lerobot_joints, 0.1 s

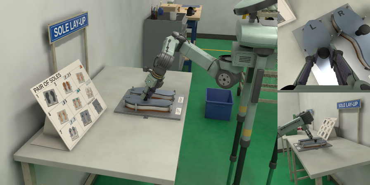R joints 26 113 -81 119 91 -102 -59, 645 194 88, 42 -23 -88, -48 -88 0, 30. Torso joints 595. Base. Camera 353 1550 712, 22 -89 -40, -97 -24 1
{"j1.pos": 25.8, "j2.pos": 113.3, "j3.pos": -80.6, "j4.pos": 118.8, "j5.pos": 90.8, "j6.pos": -101.9, "j7.pos": -59.3, "grip.pos": 25, "t1.pos": 595.3, "forward.pos": 0.0, "left.pos": 0.0, "turn_left.pos": 0.0}

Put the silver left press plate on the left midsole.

{"j1.pos": 25.7, "j2.pos": 112.6, "j3.pos": -81.4, "j4.pos": 119.3, "j5.pos": 89.9, "j6.pos": -101.6, "j7.pos": -58.8, "grip.pos": 16, "t1.pos": 595.4, "forward.pos": 0.0, "left.pos": 0.0, "turn_left.pos": 0.0}
